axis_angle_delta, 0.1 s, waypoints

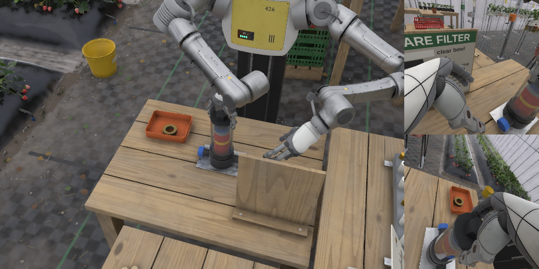R 549 -26 224, 0 0 -100, -49 -87 0, 74, tips 11 5 134, 26 96 136, 6 96 136, -11 47 60. L 603 170 202, -16 -62 -77, -97 25 0, 85, tips 10 0 134, 25 -101 136, 7 -101 135, -11 -44 71. Base. Camera 1484 215 1186, -65 -22 -73, -30 95 -2

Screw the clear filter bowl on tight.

right position: 0.2 0.0 0.1; rotation: 0.00 0.01 -1.00 51.2; gripper: 5.9; thumb: 0.1 2.9 -0.3; index: -0.1 -1.4 -0.1; middle: 0.1 -1.3 -0.2; ring: 0.0 -0.1 0.0
left position: -0.1 -0.1 0.0; rotation: 0.72 -0.69 0.03 0.2; gripper: 8.5; thumb: 0.0 0.0 0.0; index: 0.0 0.0 0.0; middle: 0.0 0.0 0.0; ring: 0.0 0.0 0.0
base: 0.0 0.1 0.0
